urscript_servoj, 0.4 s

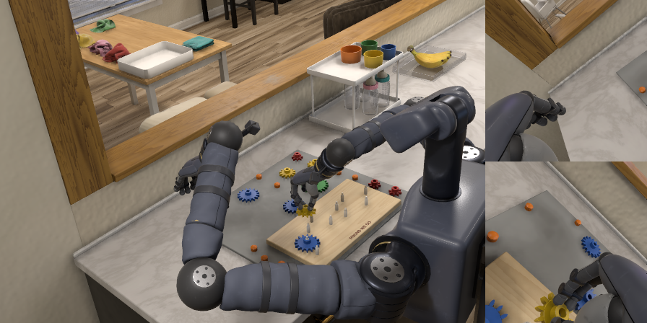R joints 87 52 -87 130 -128 84 -101, 477 -161 109, 0 -1 -100, 100 1 0, 12, tips 15 33 125, 23 58 125, 6 61 126, -11 43 55, -22 42 51. L joints 103 43 -68 104 77 -95 51, 540 159 320, 0 0 -100, -99 13 0, 96, tips 15 12 123, 21 -106 124, 4 -106 125, -13 -107 122, -28 -104 102. Torso joints 726. Base. Camera -274 998 1109, 55 -66 -52, -80 -59 -10
servoj([1.5145, 0.9144, -1.5180, 2.2756, -2.2287, 1.4671, -1.7651]) # right
rq_move(224) # right
set_thumb([0.015, 0.033, 0.125]) # right
set_index([0.023, 0.058, 0.125]) # right
set_middle([0.006, 0.061, 0.126]) # right
set_ring([-0.011, 0.043, 0.055]) # right
set_little([-0.022, 0.042, 0.051]) # right
servoj([1.7932, 0.7473, -1.1870, 1.8235, 1.3381, -1.6569, 0.8942]) # left
rq_move(0) # left
set_thumb([0.015, 0.012, 0.123]) # left
set_index([0.021, -0.106, 0.124]) # left
set_middle([0.004, -0.106, 0.125]) # left
set_ring([-0.013, -0.107, 0.122]) # left
set_little([-0.028, -0.104, 0.102]) # left
set_torso([0.726])
set_base([0.000, 0.000, 0.0000])

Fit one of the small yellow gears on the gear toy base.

servoj([1.4933, 0.8799, -1.5408, 2.3040, -2.2804, 1.4961, -1.7184]) # right
rq_move(255) # right
set_thumb([0.015, 0.050, 0.119]) # right
set_index([0.022, 0.051, 0.123]) # right
set_middle([0.006, 0.051, 0.122]) # right
set_ring([-0.011, 0.044, 0.055]) # right
set_base([0.000, 0.000, -0.0002])
